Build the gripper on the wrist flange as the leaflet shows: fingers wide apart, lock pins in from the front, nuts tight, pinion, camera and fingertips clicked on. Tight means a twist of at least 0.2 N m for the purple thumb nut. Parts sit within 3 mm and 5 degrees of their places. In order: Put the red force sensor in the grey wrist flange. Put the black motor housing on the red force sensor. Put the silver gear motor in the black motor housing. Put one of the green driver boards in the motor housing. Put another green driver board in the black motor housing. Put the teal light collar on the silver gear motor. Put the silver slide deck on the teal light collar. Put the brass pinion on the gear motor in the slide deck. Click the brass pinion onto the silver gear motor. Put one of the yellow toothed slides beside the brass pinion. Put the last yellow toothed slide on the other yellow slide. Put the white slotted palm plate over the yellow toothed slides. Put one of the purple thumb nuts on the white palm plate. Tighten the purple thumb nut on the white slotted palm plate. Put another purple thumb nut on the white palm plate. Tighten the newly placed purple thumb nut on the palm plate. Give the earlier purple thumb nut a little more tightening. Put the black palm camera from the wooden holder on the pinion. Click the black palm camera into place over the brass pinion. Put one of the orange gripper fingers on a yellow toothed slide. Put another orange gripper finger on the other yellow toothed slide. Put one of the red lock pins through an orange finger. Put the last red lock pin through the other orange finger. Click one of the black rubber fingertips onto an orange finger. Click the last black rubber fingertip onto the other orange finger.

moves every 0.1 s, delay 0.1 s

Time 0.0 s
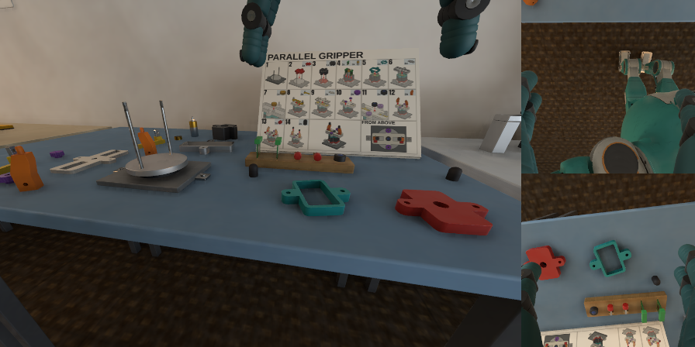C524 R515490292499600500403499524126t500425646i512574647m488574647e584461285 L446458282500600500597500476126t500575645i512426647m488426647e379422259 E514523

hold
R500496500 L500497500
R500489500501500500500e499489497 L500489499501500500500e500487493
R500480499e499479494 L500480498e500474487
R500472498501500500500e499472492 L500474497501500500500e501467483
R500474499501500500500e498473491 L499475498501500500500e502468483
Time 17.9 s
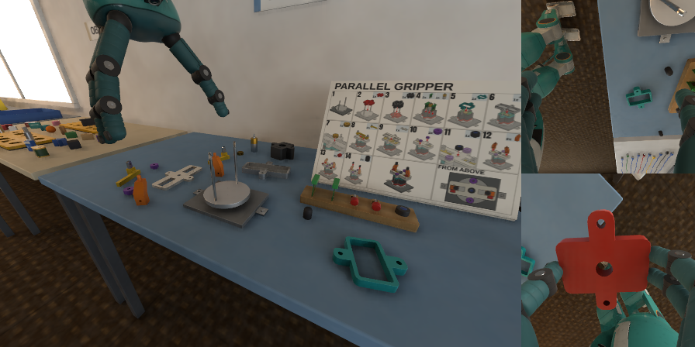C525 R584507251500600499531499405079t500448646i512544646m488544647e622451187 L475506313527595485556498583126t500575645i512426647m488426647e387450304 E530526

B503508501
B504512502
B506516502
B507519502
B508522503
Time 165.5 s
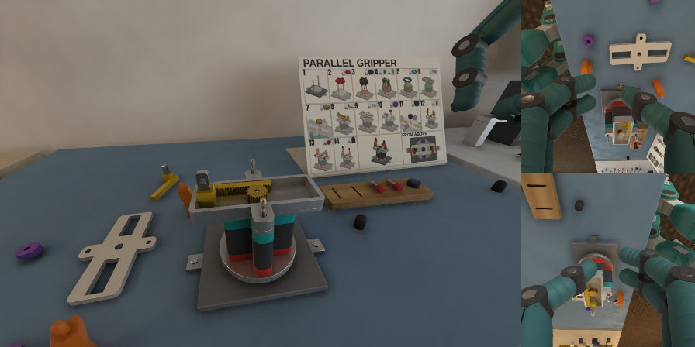C531 R549507294470595494523501403020t500481645i512518647m488518647e630453256 L426506273531595505491498600022t500520646i512481647m488481647e362453211 E491530

B502506518
B504511531
B505516543
B506520553
B507523562
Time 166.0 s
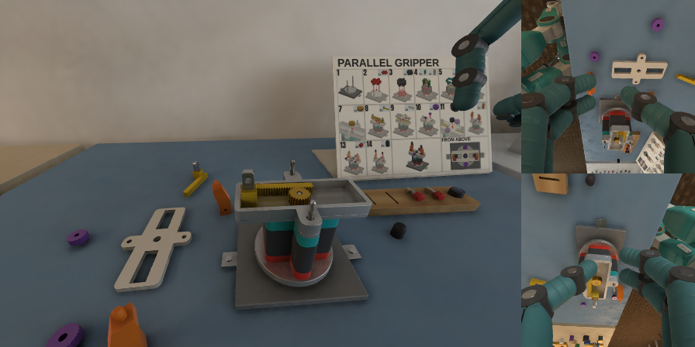C530 R544507295470595493526501404020t500481645i512518647m488518647e626454260 L422507270530595506487498599022t500520646i512481647m488481647e360454205 E491530

B508525569
B508526573
B508527575
B508527575
B507527573
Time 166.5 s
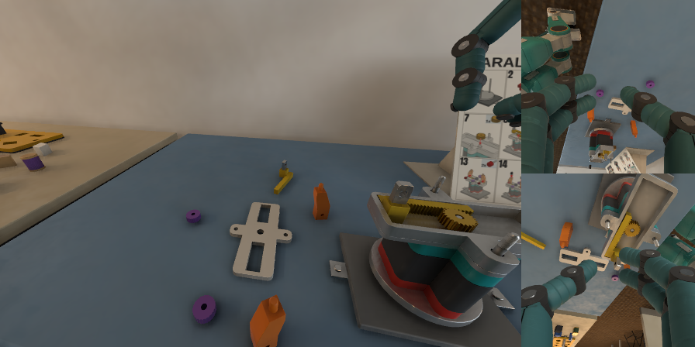C530 R543503293470595492529501404020t500481645i512518647m488518647e625449260 L421502265530595507485497599022t500520646i512481647m488481647e361449199 E491530

B507525568
B507522561
B506518552
B504515542
B503511530
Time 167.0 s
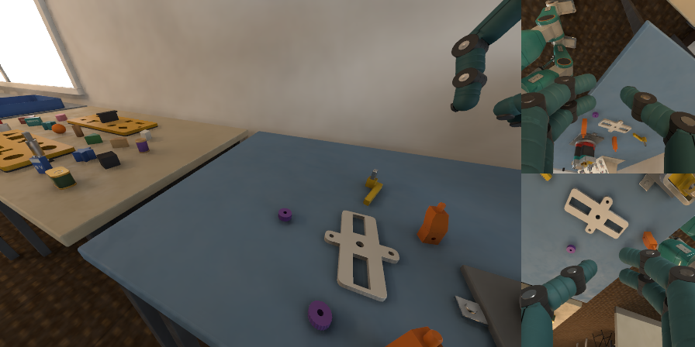C531 R550504293470595493525501403020t500481645i512518647m488518647e631450257 L427504269531595506488498599022t500520646i512481647m488481647e365450206 E491530

B502506517
hold
hold
hold
hold
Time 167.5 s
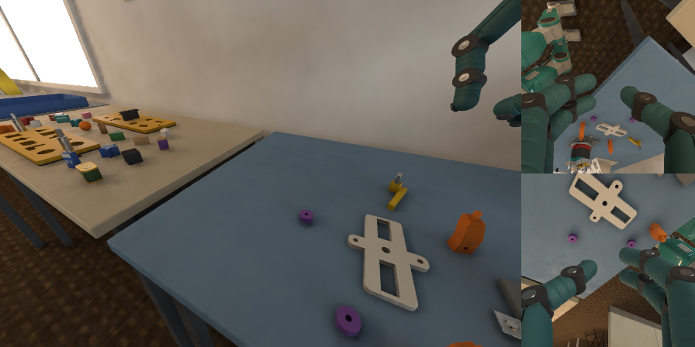C531 R553506294470595494522501403020t500481645i512518647m488518647e633453255 L430506274531595505491498600022t500520646i512481647m488481647e366453212 E491530

hold
hold
hold
R502502503501496500500t500498500i500502500m500502500
R503504506503492499500t500493500i500507500m500507500
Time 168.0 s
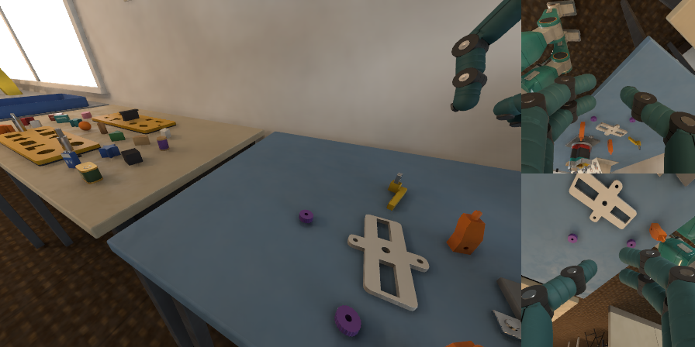C531 R553507294470595494525502403021t500480646i512519647m488518647e633453256 L429506274531595505491498600022t500520646i512481647m488481647e365453212 E491530

R504507509504488498500
R506508511505485498500
R507509513505484498500
R506508512505483498500
R506508512505483498500
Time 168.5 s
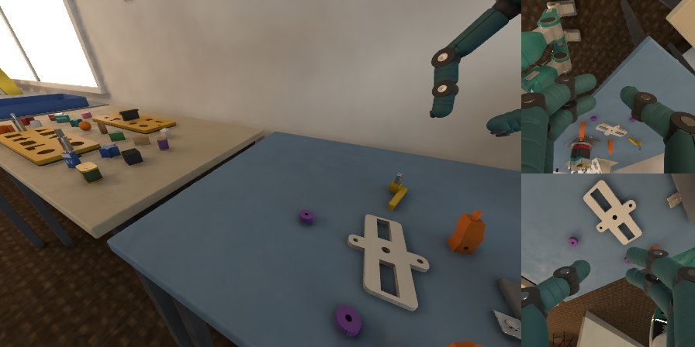C531 R556511300474596494550508414034t500474646i512525647m488525647e632457259 L429506274531595505491498600022t500520646i512481647m488481647e366453212 E491530

R506508513505483498500
R507509513505484498500
R506509512505484498500
R506509512505483498500
R506508513504483498500
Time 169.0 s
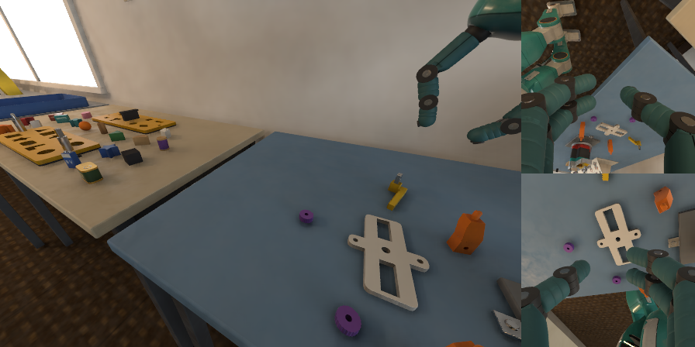C531 R560516307479598496575513435034t500474646i512525647m488525647e630461262 L429506274531595505491498600022t500520646i512481647m488481647e366453212 E491530

R506508512504483498500
R507509512504483498500
R506509512504484498500
R506509512504484498500
R506508513503483498500
